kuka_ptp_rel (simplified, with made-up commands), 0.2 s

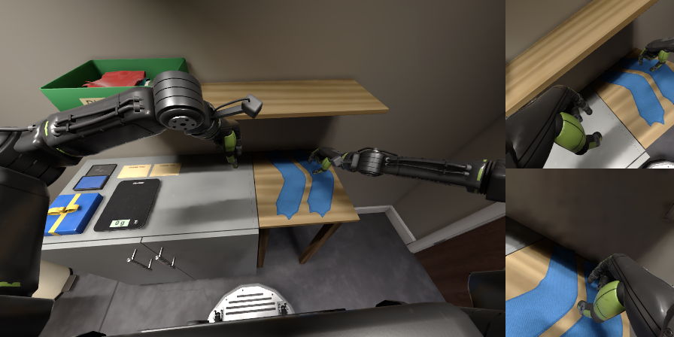R joints 97 65 -126 100 35 -11 80, 544 -288 878, 19 33 -92, 97 9 23, 21, tips 15 22 124, 15 72 126, 6 43 74, -10 40 66, -21 39 60. L joints 91 30 -73 119 69 -87 78, 424 8 1069, -10 -17 -98, -97 22 6, 21, tips 15 -22 124, 15 -72 125, 6 -44 74, -10 -40 66, -22 -39 59. Torso joints 416. Base. Camera 101 -8 1383, 66 -5 -75, -8 -100 0

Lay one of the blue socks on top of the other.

R: PTP_REL {A1 3.23, A2 -5.78, A3 -5.53, A4 -5.26, A5 5.89, A6 1.88, A7 -1.03}
R: GRIP(20.9)
L: PTP_REL {A1 -2.73, A2 -3.42, A3 -2.70, A4 -0.69, A5 -4.58, A6 1.99, A7 2.22}
L: GRIP(21.0)
